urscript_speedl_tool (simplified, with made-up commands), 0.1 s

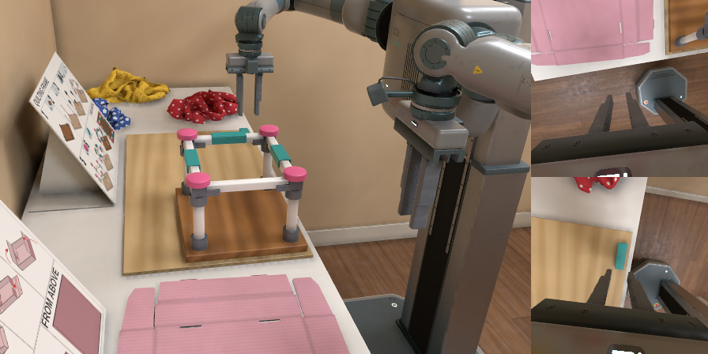R -29 531 1486, 0 100 0, 98 0 21, 37. L 247 418 724, 0 100 0, -20 0 98, 31. Base. Camera 640, 2 45 89, 100 -4 0

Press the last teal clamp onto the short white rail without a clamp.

right: speedl(in_tool([0.047, 0.003, 0.126, 0.00, 0.00, 0.00]), a=5)
right: rq_move(181)
left: speedl(in_tool([0.001, 0.003, -0.001, 0.00, 0.00, 0.00]), a=5)
left: rq_move(194)
set_base([0.000, 0.000, 0.00])
